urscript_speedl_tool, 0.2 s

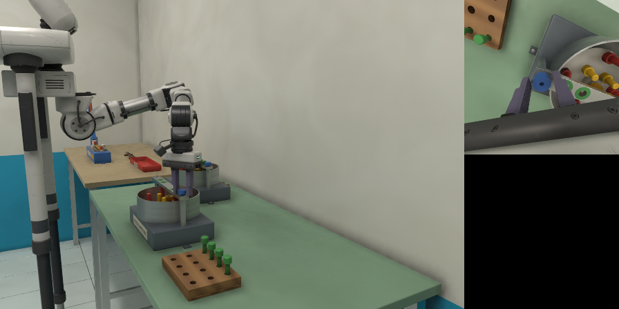R -147 301 1085, 0 100 -1, -90 1 44, 36. Base. Camera 1290, 0 17 99, 100 -1 0

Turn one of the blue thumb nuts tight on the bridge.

speedl(in_tool([0.000, 0.000, 0.000, 0.00, 0.00, 0.00]), a=5)
rq_move(221)
set_base([0.000, 0.000, 0.00])
